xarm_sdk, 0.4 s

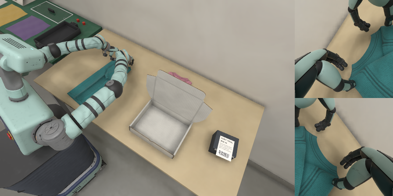R 724 12 835, -1 0 -100, 94 34 -1, 36, tips 13 15 104, 18 63 105, 3 64 105. L 710 146 831, 0 0 -100, -98 18 0, 36, tips 13 -15 104, 18 -64 105, 4 -64 105. Base. Camera 160 -648 1745, 42 35 -84, 69 -72 5
right.set_servo_cartesian([724.1, 11.9, 834.9, -179.6, 0.0, 109.8])
right.set_gripper_position(376)
right.move_thumb(12.5, 15.2, 104.2)
right.move_index(18.0, 63.3, 105.4)
right.move_middle(3.3, 63.6, 105.0)
left.set_servo_cartesian([710.4, 145.6, 830.5, 179.8, -0.2, -100.5])
left.set_gripper_position(382)
left.move_thumb(12.6, -15.1, 104.2)
left.move_index(17.8, -64.0, 105.3)
left.move_middle(3.8, -64.0, 105.4)
base.move(0.0, 0.0, 0.0)

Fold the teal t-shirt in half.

right.set_servo_cartesian([725.8, 13.5, 816.7, -179.9, 0.1, 109.8])
right.set_gripper_position(377)
right.move_thumb(12.6, 14.9, 104.2)
right.move_middle(3.2, 63.8, 104.7)
left.set_servo_cartesian([711.1, 144.3, 816.7, 179.9, -0.2, -100.5])
left.set_gripper_position(385)
left.move_thumb(12.8, -14.8, 104.3)
left.move_index(17.8, -64.1, 105.3)
left.move_middle(3.8, -64.1, 105.4)
